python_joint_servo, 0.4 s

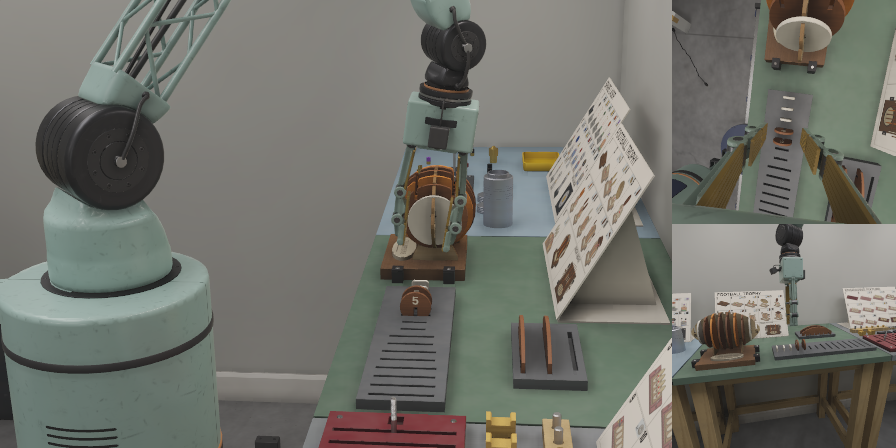R joints 49 35 123 13 28 -60, 442 -424 135, 1 15 -99, -1 -99 -15, 66. Torso joints 230. Base. Camera -1321 -517 700, 95 13 -29, 13 -99 -3
arm.servo_j([0.861, 0.607, 2.152, 0.225, 0.496, -1.052])
arm.gripper.move(0.066)
torso.move(0.230)
base.move(0.000, 0.000, 0.000)

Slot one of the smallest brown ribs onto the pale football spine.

arm.servo_j([0.908, 0.695, 2.249, 0.282, 0.323, -1.168])
